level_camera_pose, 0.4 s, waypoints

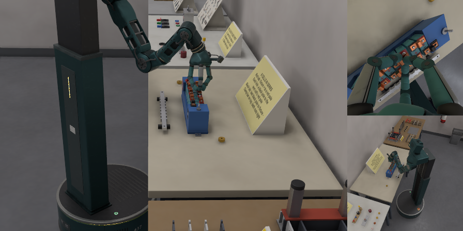R 130 716 1738, 1 94 -34, -86 -16 -48, 5, tips 0 -16 152, 3 2 150, -12 7 152. Base. Camera 856, 1 44 90, 100 -3 0
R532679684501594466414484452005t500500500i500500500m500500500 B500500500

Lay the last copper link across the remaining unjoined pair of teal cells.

R533680685501594466414483452000t500509496i494496495m512491493
